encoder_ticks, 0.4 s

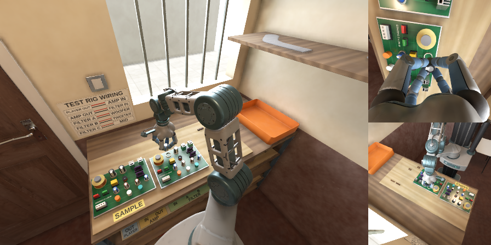R joints 49 -65 13 108 0 59 55, 513 -24 114, 0 1 -100, 79 -62 0, 18, tips 0 -16 157, 19 0 157, 0 21 157, -18 0 157. Torso joints 574. Base. Camera 15 124 714, 67 -35 -65, -46 -89 0
2606,1305,2195,3278,2044,2715,2670,18,0,-16,157,19,0,157,0,21,157,-18,0,157,574,0,0,2048

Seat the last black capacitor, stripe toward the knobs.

2614,1304,2191,3287,2051,2714,2643,3,0,0,149,-4,0,143,-1,-4,143,8,0,141,574,0,0,2048
